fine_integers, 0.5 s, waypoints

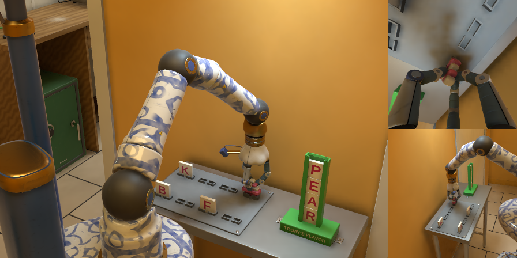R 573 104 45, 1 0 -100, 95 32 1, 10, tips 0 -19 144, 4 9 140, -5 9 141. Camera -435 -804 940, 57 68 -46, 76 -65 -1
57337,10419,4496,18336,25475,116,958,0,-1889,14379,403,866,13997,-511,851,14084

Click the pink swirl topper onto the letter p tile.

57440,7102,19432,18365,25510,91,4117,0,1980,11348,-2792,-1648,9875,2848,-1652,9774
